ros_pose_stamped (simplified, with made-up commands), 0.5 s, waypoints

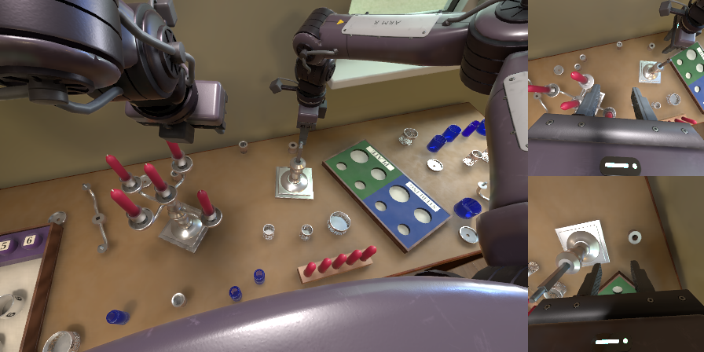R 580 -244 916, -1 0 -100, 92 -39 -1, 46. L 434 12 1149, 48 -16 -86, -30 -95 0, 49. Base. Camera 125 -17 1440, 54 -13 -83, -23 -97 0
right_pose: {position: {x: 0.5795, y: -0.2436, z: 0.9161}, orientation: {x: -0.833, y: -0.554, z: 0.003, w: 0.002}}
right_gripper: {position: 0.0457}
left_pose: {position: {x: 0.4337, y: 0.0125, z: 1.1492}, orientation: {x: 0.954, y: -0.148, z: 0.257, w: 0.042}}
left_gripper: {position: 0.0494}
base: {forward: 0.0000, left: 0.0000, turn_left: 0.000}

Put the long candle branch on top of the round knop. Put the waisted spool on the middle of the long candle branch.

right_pose: {position: {x: 0.6324, y: -0.2378, z: 0.8481}, orientation: {x: -0.835, y: -0.551, z: 0.001, w: 0.002}}
left_pose: {position: {x: 0.4301, y: 0.1677, z: 1.1692}, orientation: {x: 0.964, y: -0.066, z: 0.256, w: 0.018}}
base: {forward: -0.0001, left: -0.0006, turn_left: 0.000}
